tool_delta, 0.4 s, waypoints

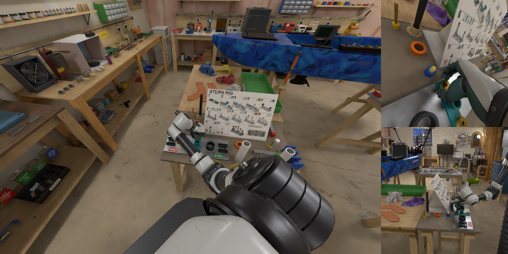R 43 647 527, 0 100 0, 87 0 50, 34, tips 15 23 124, 24 71 125, 6 71 125, -10 41 64, -22 39 58. Base. Head -41 47. Camera 1546, 0 73 68, 100 0 0

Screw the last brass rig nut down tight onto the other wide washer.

R492499500500500460501t501499500i500501500m500500500r500499502l500500500 E501500
